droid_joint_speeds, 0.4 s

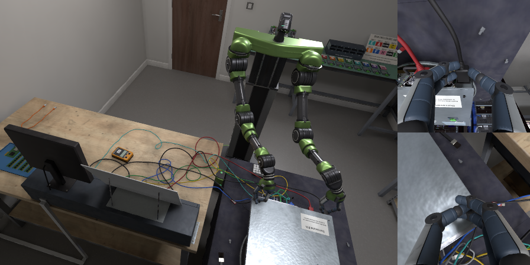R joints -27 46 49 0 -43 133, 794 75 945, 51 -26 -82, -48 -88 -2, 0, tips 0 6 137, 12 -6 141, -12 -11 133. L joints 18 38 65 -31 -73 -109, 724 475 929, 29 -2 -96, 13 99 2, 16, tips 0 16 144, 12 -15 145, -12 -19 147. Torso joints 625. Base. Camera 1523 -179 2107, -70 -12 -70, -25 97 8

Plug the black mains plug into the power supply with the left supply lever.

[0.00, 0.00, 0.01, 0.00, 0.00, -0.01, 1.00, 0.000, 0.000, 0.000, 0.000, 0.000, 0.000, 0.000, 0.000, 0.000, 0.00, 0.04, -0.07, 0.01, 0.03, 0.01, 1.00, 0.000, 0.000, 0.000, 0.000, 0.001, -0.001, 0.000, 0.000, -0.002, 0.000, 0.000, 0.000, 0.000]
